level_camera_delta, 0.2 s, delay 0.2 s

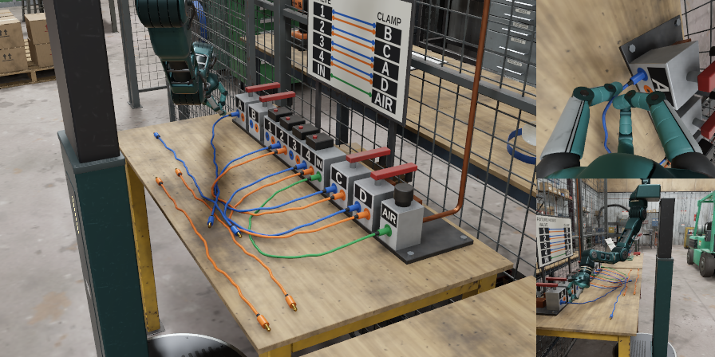R -164 709 1988, 45 85 28, 82 -26 -51, 10, tips 0 -14 152, -10 -6 133, -13 7 153. Base. Camera 1605, -1 44 90, 100 2 0

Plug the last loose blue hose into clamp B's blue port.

R460490480500468500501t500499500i501501501m500501499 B500500500
